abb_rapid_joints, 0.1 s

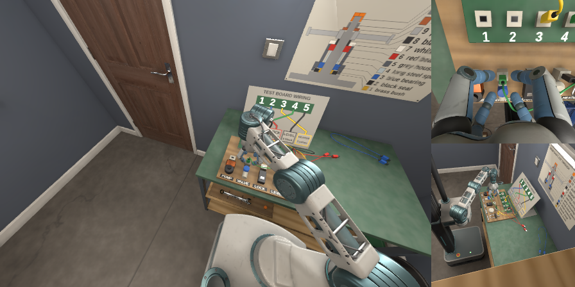R joints 83 -134 65 28 73 90 112, 435 157 95, -3 -4 -100, -70 -71 5, 52, tips 0 -35 157, 35 0 158, 0 36 158, -35 0 157. Torso joints 560. Base. Head 20 52. Camera 11 188 705, 58 21 -79, 33 -94 0
MoveAbsJ [83.2,-133.9,64.7,28.0,73.3,90.1,112.1], vmax, fine, tool0;
g_MoveTo 52.3;
Set_thumb [0.0,-35.2,157.1];
Set_index [34.6,0.0,157.5];
Set_middle [0.0,36.1,157.6];
Set_ring [-34.6,0.0,157.5];
Set_torso [560.3];
Set_base [0.0,0.0,0.0];
Set_head [19.5,52.1];

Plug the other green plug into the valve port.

MoveAbsJ [80.7,-132.0,60.4,32.3,73.0,90.1,113.1], vmax, fine, tool0;
g_MoveTo 50.8;
Set_thumb [0.0,-35.5,157.7];
Set_index [35.5,0.0,157.5];
Set_middle [0.0,34.1,157.6];
Set_ring [-35.0,0.0,157.5];
